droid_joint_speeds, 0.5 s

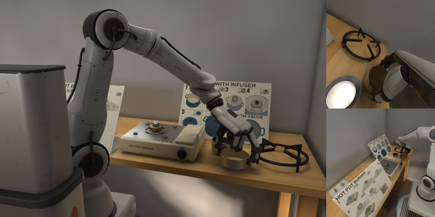R joints 41 8 113 -61 63 79, 381 -431 45, 1 1 -100, -38 -93 -1, 98, tips 21 7 177, 34 126 178, 9 126 178, -14 60 80, -31 59 73. Torso joints 352. Base. Camera -534 -368 451, 94 22 -25, 22 -97 0

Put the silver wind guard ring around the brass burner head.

[-0.28, -0.39, 0.06, -0.01, 0.46, -0.27, 0.39, 0.000, 0.000, 0.000, 0.000, 0.000, 0.000, 0.000, 0.000, 0.000, 0.000, 0.000, 0.000, 0.000, 0.000, 0.000, 0.000, 0.000, 0.000, 0.000]
